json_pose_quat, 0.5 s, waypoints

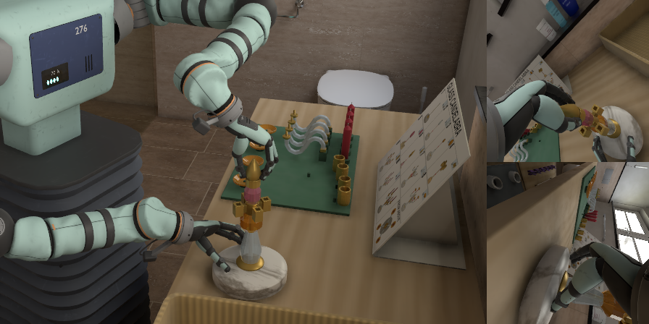R 468 34 36, 80 14 -59, -11 99 8, 79, tips 3 -5 103, 13 87 104, 3 85 105. L 505 37 241, 0 0 -100, -80 -60 0, 23, tips 13 -21 105, 20 -56 106, 6 -57 106. Base. Camera 1036 -834 818, -47 74 -48, 84 55 2
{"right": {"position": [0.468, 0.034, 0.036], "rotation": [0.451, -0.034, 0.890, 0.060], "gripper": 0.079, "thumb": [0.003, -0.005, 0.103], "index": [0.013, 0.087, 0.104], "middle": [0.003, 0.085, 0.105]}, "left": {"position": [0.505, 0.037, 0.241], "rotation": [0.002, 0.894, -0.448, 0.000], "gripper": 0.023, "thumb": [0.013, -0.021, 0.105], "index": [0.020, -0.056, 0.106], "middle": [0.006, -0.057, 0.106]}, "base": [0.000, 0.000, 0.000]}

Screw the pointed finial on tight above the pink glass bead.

{"right": {"position": [0.470, 0.033, 0.029], "rotation": [0.448, -0.032, 0.892, 0.054], "gripper": 0.078, "thumb": [0.013, -0.006, 0.105], "index": [0.018, 0.085, 0.105], "middle": [0.003, 0.084, 0.105]}, "left": {"rotation": [0.004, 0.723, -0.691, 0.000], "gripper": 0.005, "thumb": [0.014, -0.039, 0.099], "index": [0.019, -0.046, 0.102], "middle": [0.005, -0.046, 0.101]}}
